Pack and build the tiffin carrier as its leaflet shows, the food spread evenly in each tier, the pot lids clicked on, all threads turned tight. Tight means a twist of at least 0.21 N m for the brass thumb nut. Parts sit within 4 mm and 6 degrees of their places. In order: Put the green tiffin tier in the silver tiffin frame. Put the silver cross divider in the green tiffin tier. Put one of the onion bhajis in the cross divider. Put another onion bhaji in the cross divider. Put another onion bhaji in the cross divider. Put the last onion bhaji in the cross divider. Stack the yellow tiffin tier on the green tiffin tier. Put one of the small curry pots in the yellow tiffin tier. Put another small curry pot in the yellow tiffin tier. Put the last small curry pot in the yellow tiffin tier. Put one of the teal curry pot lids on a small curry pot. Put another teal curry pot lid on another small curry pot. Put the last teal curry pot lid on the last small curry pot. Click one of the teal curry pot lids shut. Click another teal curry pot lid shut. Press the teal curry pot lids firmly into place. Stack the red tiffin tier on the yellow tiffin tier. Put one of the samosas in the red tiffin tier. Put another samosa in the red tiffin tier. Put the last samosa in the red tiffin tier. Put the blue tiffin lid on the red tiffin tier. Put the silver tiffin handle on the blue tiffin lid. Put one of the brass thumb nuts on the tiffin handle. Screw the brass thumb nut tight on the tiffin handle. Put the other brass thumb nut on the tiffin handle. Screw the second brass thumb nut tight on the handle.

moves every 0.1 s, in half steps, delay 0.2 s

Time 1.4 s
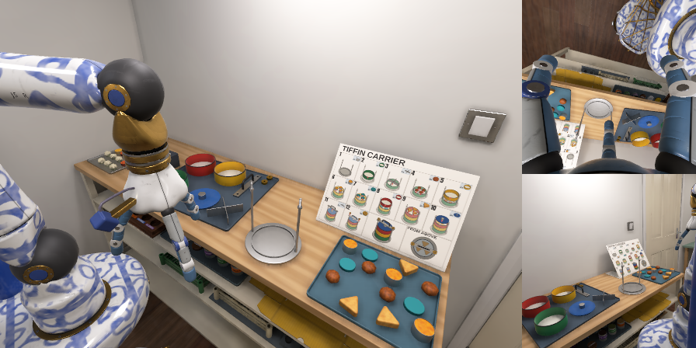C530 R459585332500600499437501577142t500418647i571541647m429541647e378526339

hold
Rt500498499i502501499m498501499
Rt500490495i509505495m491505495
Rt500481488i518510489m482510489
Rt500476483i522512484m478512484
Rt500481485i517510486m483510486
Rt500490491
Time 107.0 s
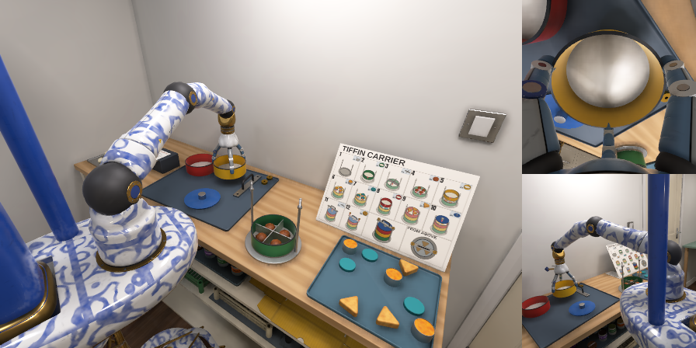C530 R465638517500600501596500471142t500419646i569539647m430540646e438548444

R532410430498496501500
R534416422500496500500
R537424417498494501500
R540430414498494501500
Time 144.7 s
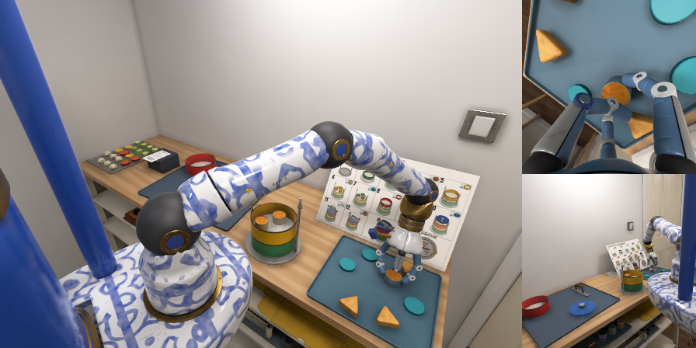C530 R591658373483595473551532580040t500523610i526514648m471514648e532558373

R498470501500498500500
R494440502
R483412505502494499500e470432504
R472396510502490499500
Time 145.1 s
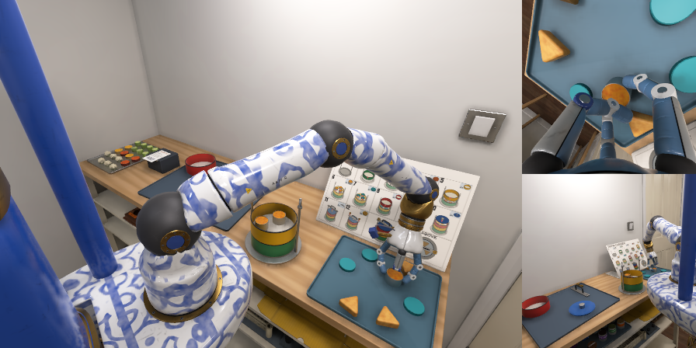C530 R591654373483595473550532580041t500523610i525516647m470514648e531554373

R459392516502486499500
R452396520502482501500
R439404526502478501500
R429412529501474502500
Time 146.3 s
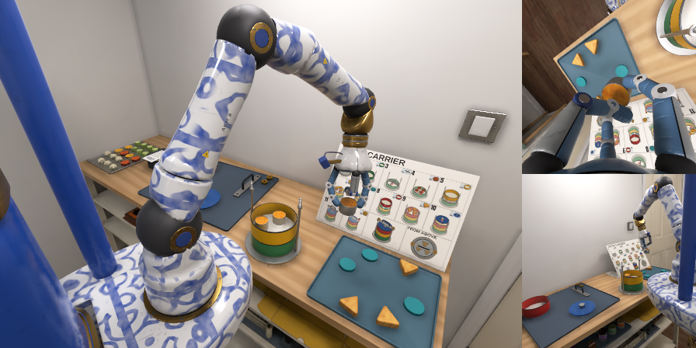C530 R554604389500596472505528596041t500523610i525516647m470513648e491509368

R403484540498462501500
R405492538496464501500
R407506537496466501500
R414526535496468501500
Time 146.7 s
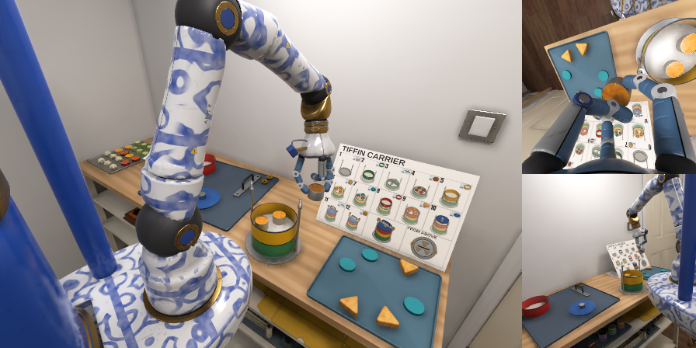C530 R532599398509596472476529593041t500523610i525516647m470513648e475502362

R439562526496476501500
R463592515496486501500
R481604507499494502500
R489600505501496502500
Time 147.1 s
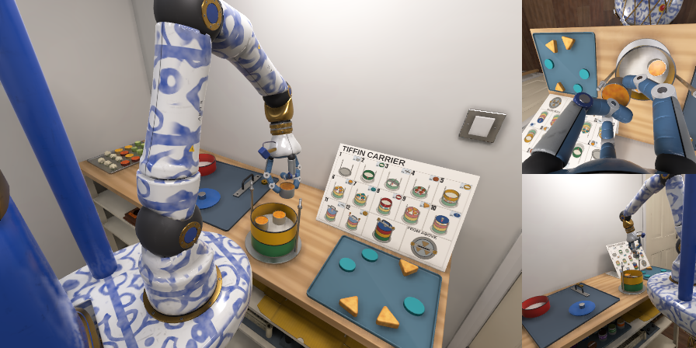C530 R517608405515595471459532585041t500523610i525516647m470513648e474503366

R494580502
R498560499
R499530498
R500508500
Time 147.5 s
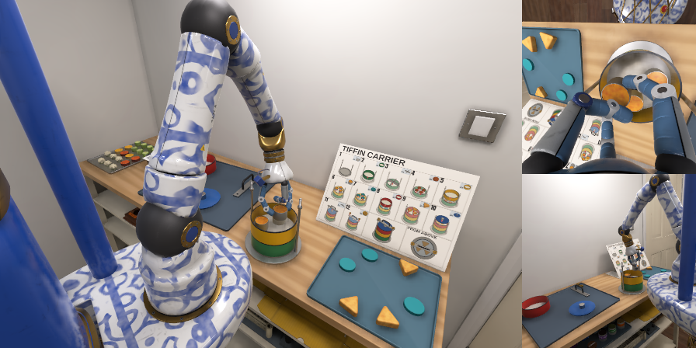C530 R514627406514594471456533584041t500523610i525516647m470513648e479508376

hold
hold
R502512491501500498500
R504528484
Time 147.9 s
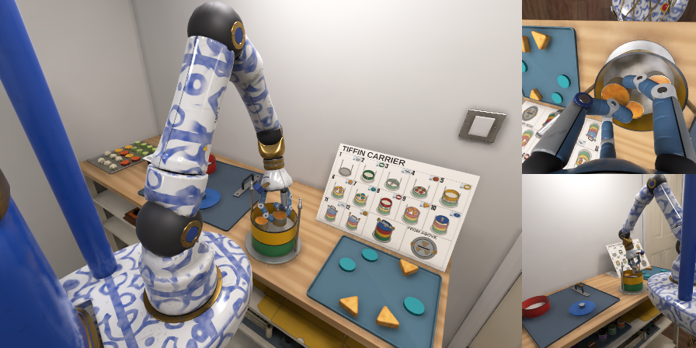C530 R514630406514595471456532584041t500523610i525516647m470513648e479509377

R502538487
R502538493
R501534498
R500528500
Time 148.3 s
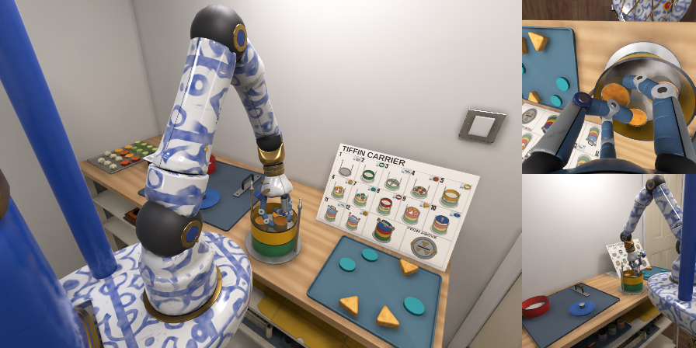C530 R515636403515595472456532584041t500523610i525516647m470513648e481511380

R500516500
hold
hold
hold
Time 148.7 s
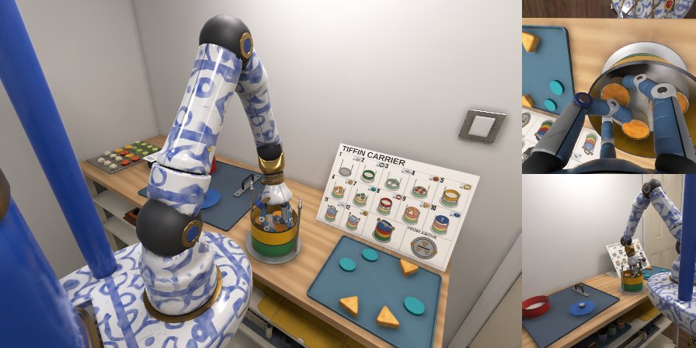C530 R515641403515595472456532584041t500523610i525516647m470513648e483513383

Rt500500506i505503500m494503500
hold
Rt500500503m494503500
R500500500499500498500i505502500m495504500
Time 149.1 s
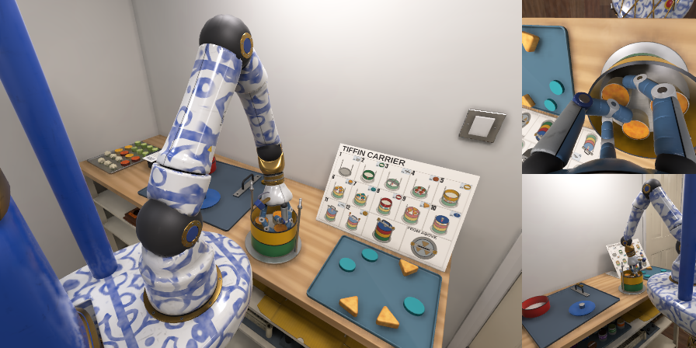C530 R515641403515595472456532584044t500523613i526517647m468515648e483513383

Ri506502500m498504499
Rt500500501m500503499
Rt500500502i504501499
Rm501501499
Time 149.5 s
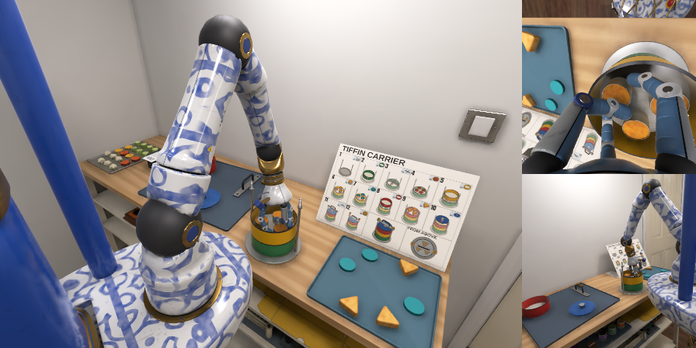C530 R515641403516594471457533584052t500523614i531519647m463518648e482513383

hold
Rt500500498
Rt500500498
hold
R500496500t500499500
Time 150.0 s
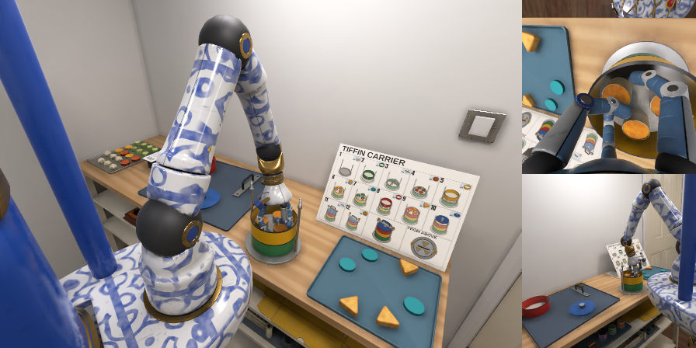C530 R515641403516594471457533584054t500523615i535520646m464520647e482513383

R498474501
R497452503t500499500
R496444507t500499499
R495450512
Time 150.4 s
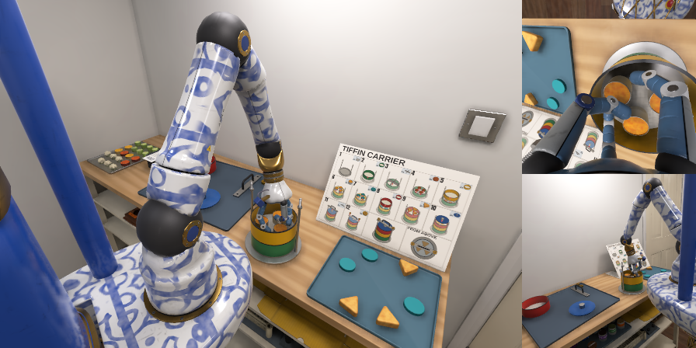C530 R515636404516594472457533584053t500522615i535521646m464520647e481510379

R496470509t500500498
Rt500501497
Rt500501497
R500500500
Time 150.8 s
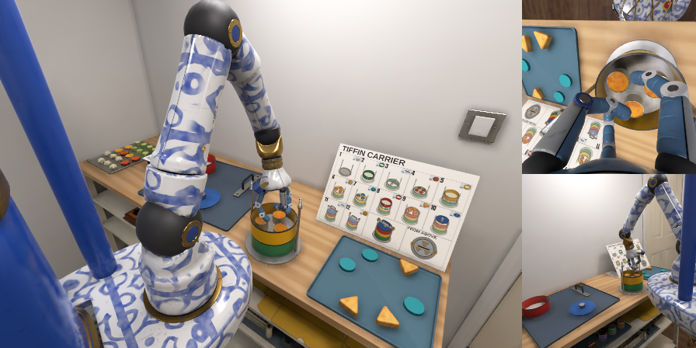C530 R514629405516594472457533584053t500522613i535520646m464520647e478508376

R500494500500498500500t500501500
R504472499500496500500t500500502
R512448497501494502500
R530428489503484503500t500500503
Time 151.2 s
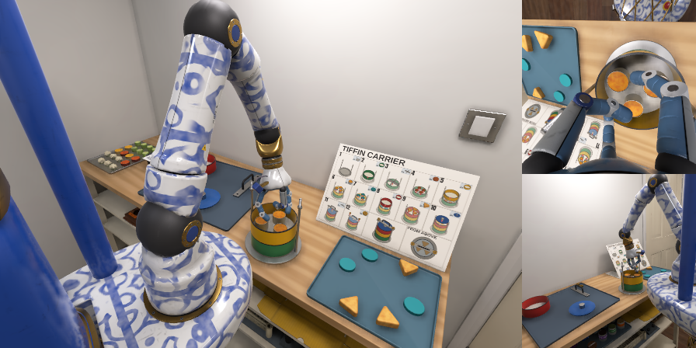C530 R514627405517594472456533583054t500523611i535520646m464520647e478507374

R549424484503474503500t500500503
R561438481501468504500t500500503
R565458481501466504500t500500502
R565478481501464504500t500500499
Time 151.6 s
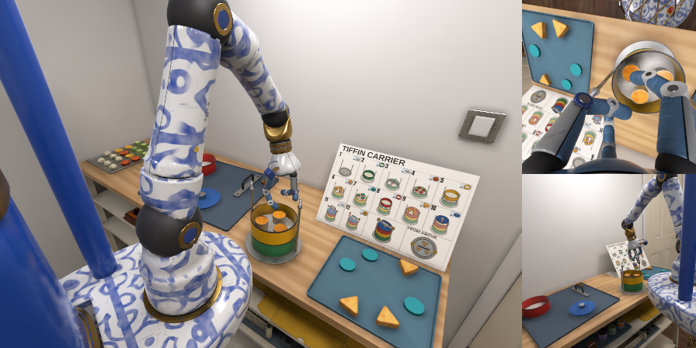C530 R523612402518595476442530576054t500523615i535520646m464520647e475503364

R565490481502464501500t500500498
R565502479502464499500
R565510479502464499500t500500499
R565520479502466499500t500499499
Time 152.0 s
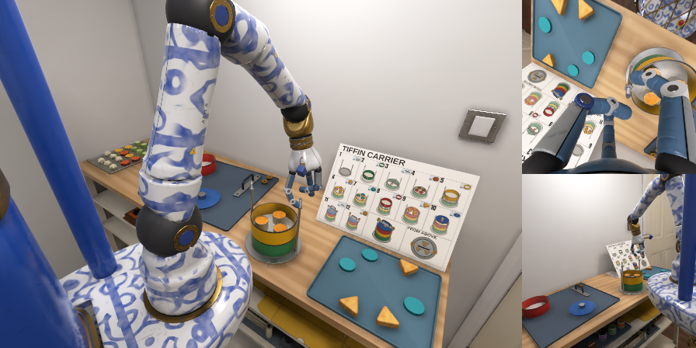C530 R535610399521596482426528561054t500523614i535520646m464520647e477502361

R565528479500466500500
R565540481499464498500t500499499
R565552481501464498500t500500498
R563568480501464498500t500500498
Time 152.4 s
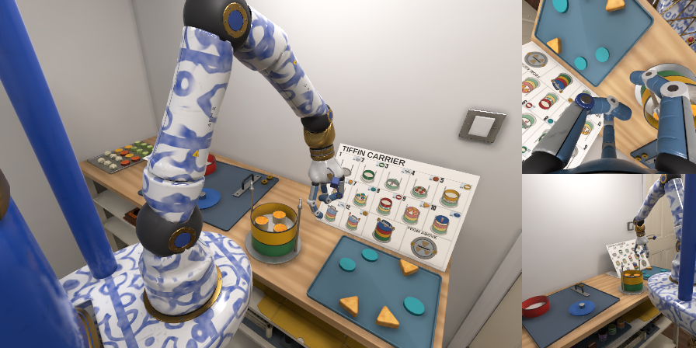C530 R551616394524596489411527537053t500522613i535521646m464520647e485505361

R559580481501466496500t500501497
R551592483501472496500
R542598488501476496500t500501499
R533600491501482498500t500500501
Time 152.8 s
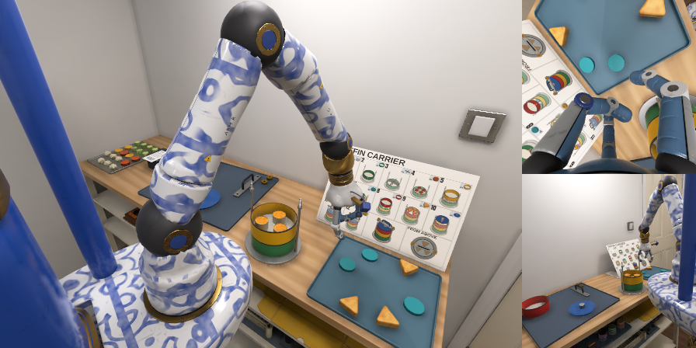C530 R563632390527596495405528515054t500523610i535521646m464520647e499512364

R521594494499488498500
R509576495t500500502
R502556499501498498500t500500502
R500530500t500500502
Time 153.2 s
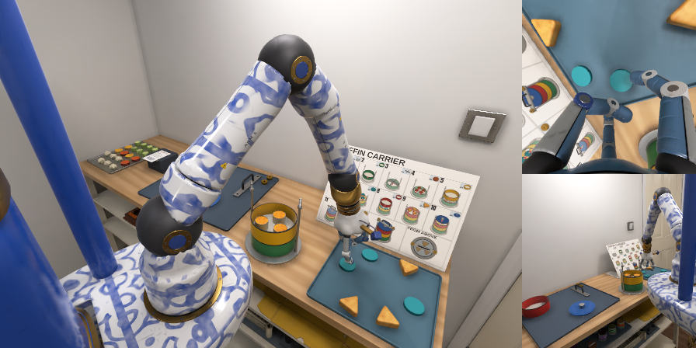C530 R568651389528596498404528506054t500523611i535521646m464520647e510523370

Rt500500503
Rt500500503
Rt500500503
R501502502
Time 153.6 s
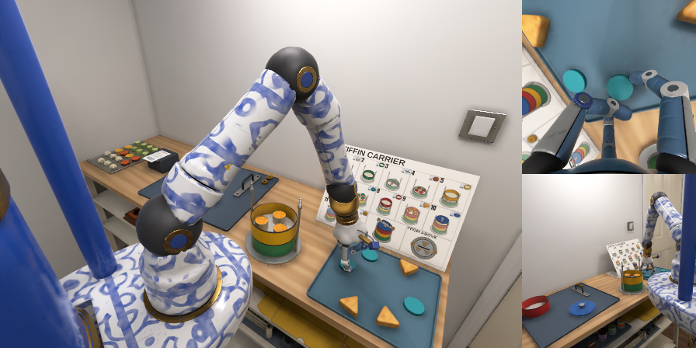C530 R569655389529596499404529506054t500523614i535521646m464520647e512525372

R503514503t500500499
R505526503t500500498
R502522501
Rt500500498
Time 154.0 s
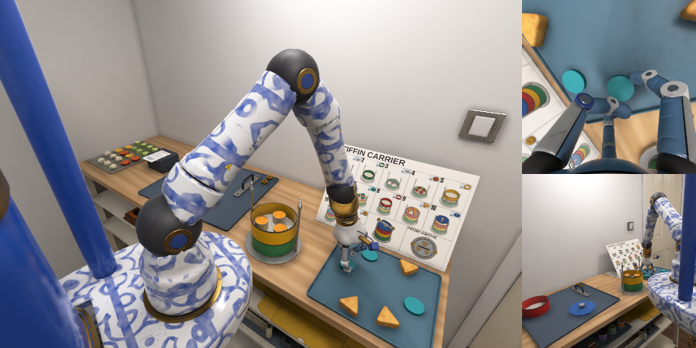C530 R569658389529596499404529506054t500523615i535521646m464520647e513527374

R500500500t500499499
hold
Rt500499499i494496500m507497500
Rt500500498
Rm506497500
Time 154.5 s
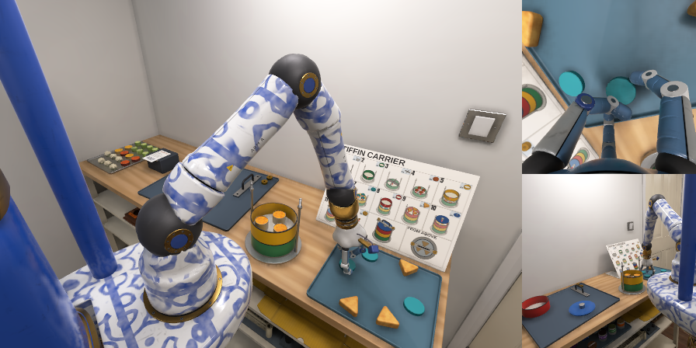C530 R569659389529596499405529506053t500522613i535521646m464520647e513528375

Rt500501497i494497500m506496500
Ri494497500m506497500
Rt500500499
hold
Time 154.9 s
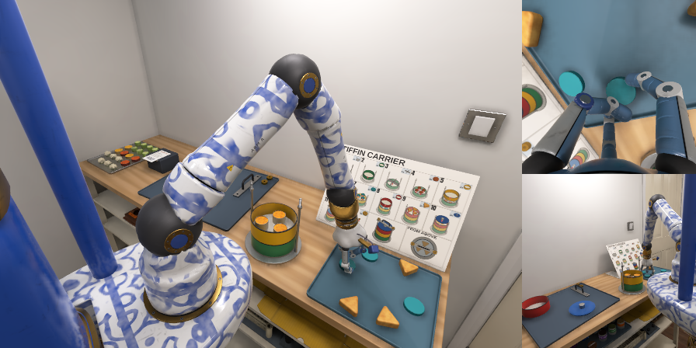C530 R569659389529596499405529506044t500523611i529517646m471517647e513528375

Rt500500501i495498500m504498499
Rt500500502i493497499m506497498
Ri492498498m508496497
Rt500500503i491498498m510497497
Ri489499497m511498497
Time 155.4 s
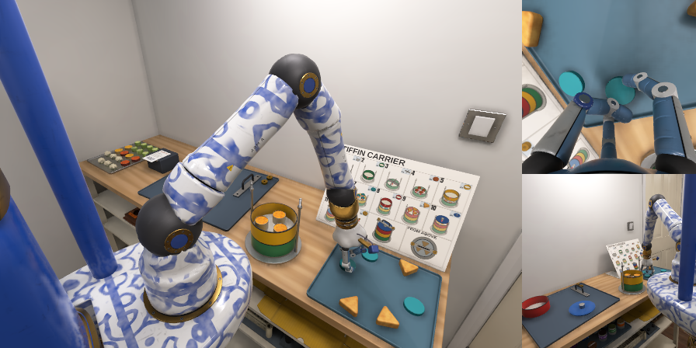C530 R569659389529596499405529506039t500523611i526514647m473514647e513528375

Rt500500503i489500497m512500497
hold
hold
hold
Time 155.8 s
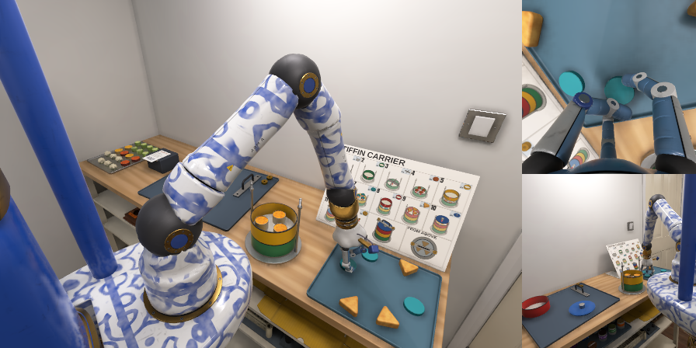C530 R569659389529596499405529506039t500523614i526514647m473514647e513528375

hold
R499502498
hold
hold
R500500500
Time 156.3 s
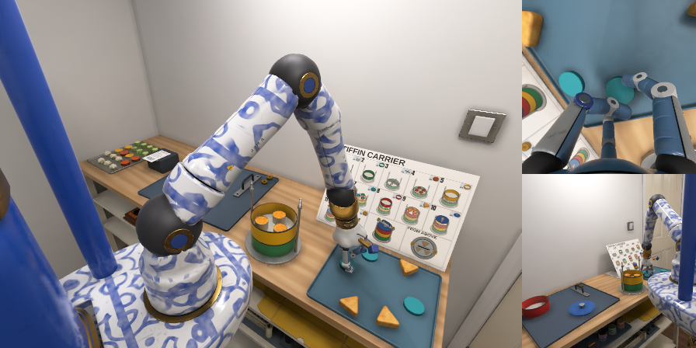C530 R569659389529596499405529506039t500523615i526514647m473514647e513528375

R498484501
R496458501500498500500e480470487
R492426502500496500500e466452470
R488402508498494501500e459440449
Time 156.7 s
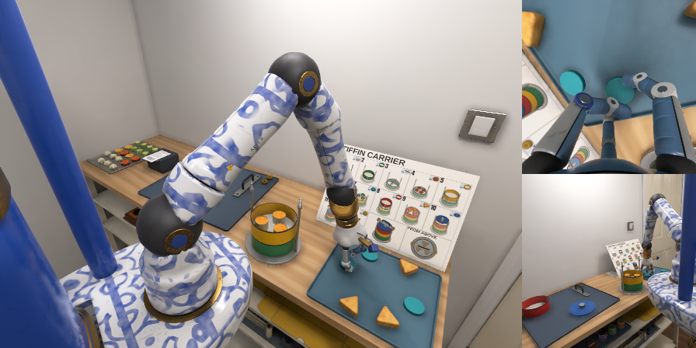C530 R569657389529596499404529506039t500523615i526514647m473514647e513527374

R482392511499490502500e452438441
R475390515499486502500e446440443
R466394520499482502500e441448448
R459396524499478504500e436454452
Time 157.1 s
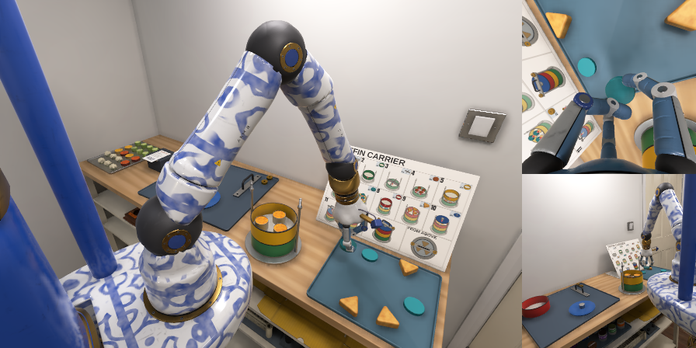C530 R565634391529596500404529499040t500523615i527514648m473514647e501513363

R450404529499472504500
R441410535499468504500
R436422539499466504500
R435434541499464504500
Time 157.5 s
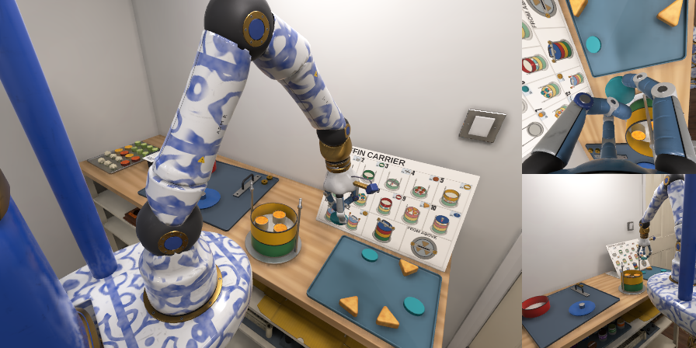C530 R555614397527596505406527481040t500523615i527514648m473514647e487504354

R434450540501462504500
R432464540501462504500
R432476540501462502500
R431488543502462501500
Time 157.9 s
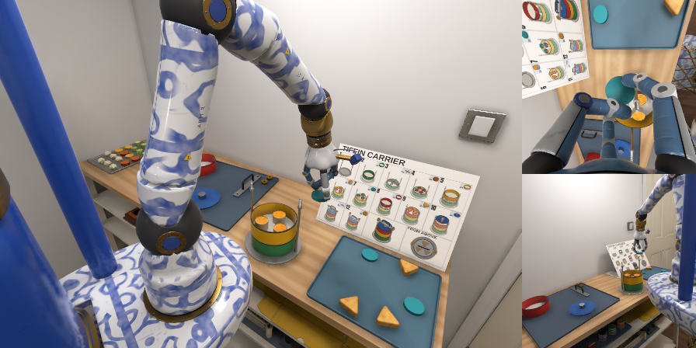C530 R543603405524597511412526460040t500523615i527514648m473514647e478500351

R432502540502464501500
R432516540502464499500
R434536540502464499500
R434558540504464499500
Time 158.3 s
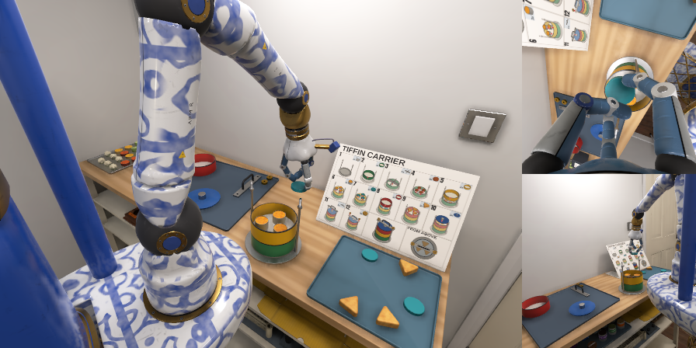C530 R527602415520596518428527436040t500523615i527514648m473514647e471499350

R445576532504468499500
R457588525501476498500
R471584516502484499500
R484568509502492499500
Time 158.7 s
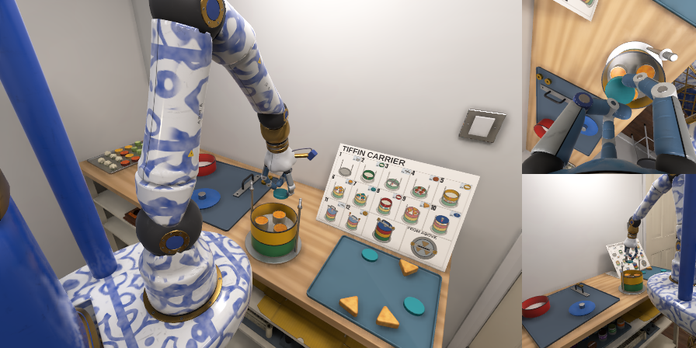C530 R515617422517596523445528422040t500523615i526514648m473514647e477501356

R494544502
R498520501
hold
hold
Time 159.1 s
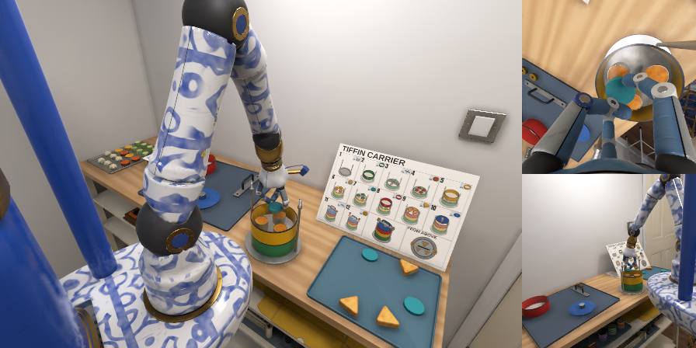C530 R513627424516596524448529420040t500523615i526514648m473514647e482504362

hold
hold
R508508506
R516518512499500498500
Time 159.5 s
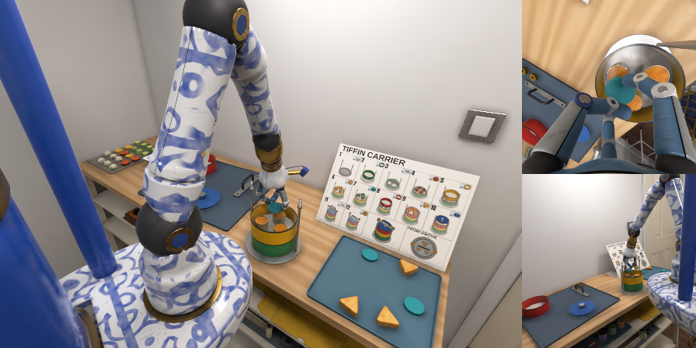C530 R513627424516596524448529420040t500523615i526514648m473514647e482504362

R518528513
R513528509499500498500
R505528503499500498500
R502524499
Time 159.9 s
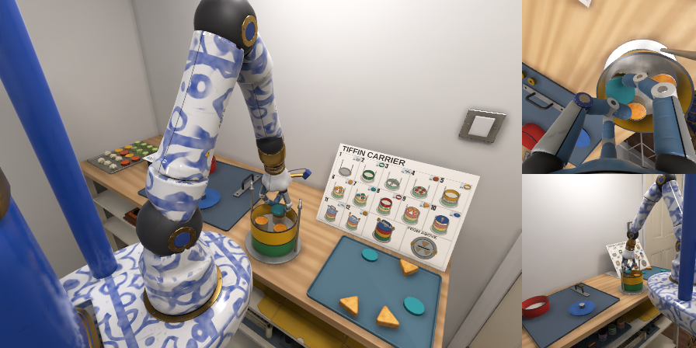C530 R516632426517596524448529420040t500523615i526514648m473514647e486507367

R500514500
hold
hold
hold
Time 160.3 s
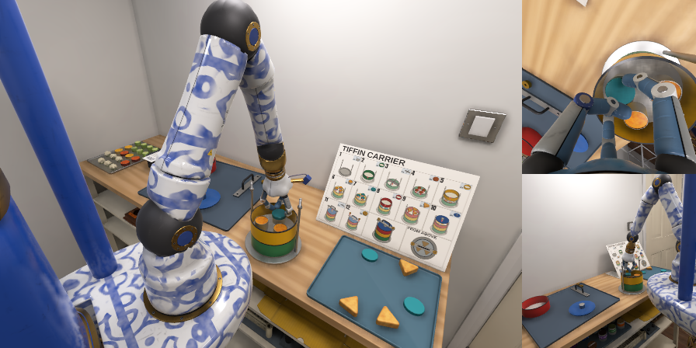C530 R516636426517596524448529420040t500523615i527514648m473514647e486508370

Rt500500501i506504500m494504500
Rt500500502
Ri506503500
Ri506503500m493503500
Rt500500499i505503500m495503500
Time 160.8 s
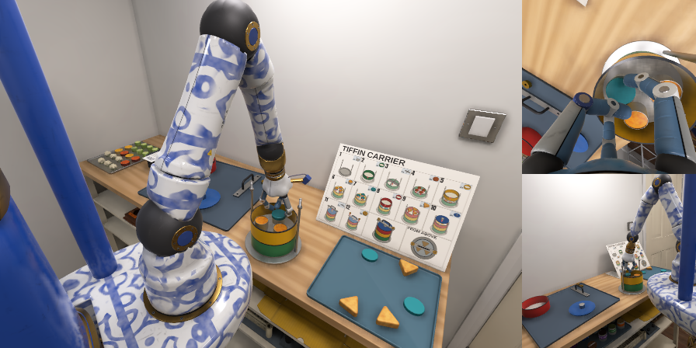C530 R516636426517596524448529420046t500523616i530517647m469517647e486508370

Rt500500498i503502499
Rt500500499
Rt500500499
Rt500500498
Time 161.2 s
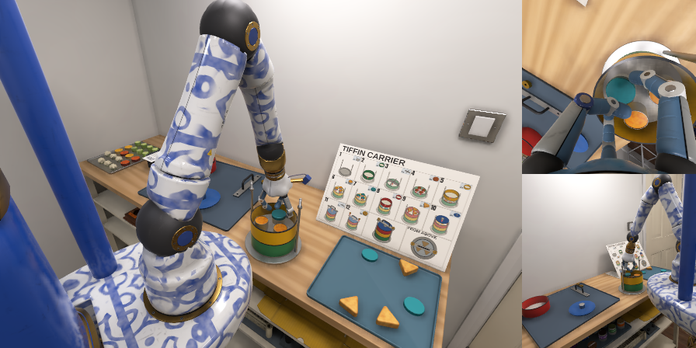C530 R516636426517596524448529420054t500523615i535520647m464520647e486508370

Rm500500499
Rt500500498
hold
R500496500
R499472498t500500501
R498442494
